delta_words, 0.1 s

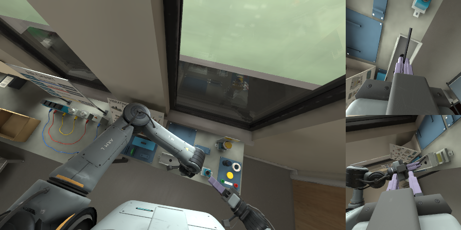R 194 656 -98, -65 34 68, 23 94 -24, 30. L 70 778 -31, 0 100 0, -10 0 -99, 4. Base. Head 8 69. Camera 967, 0 93 36, 100 0 0

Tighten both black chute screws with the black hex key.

R right 0 tipaway 0 close 6 L left 5 up 23 away 4 tipnear 1 ccw 2 close 4 B500500500
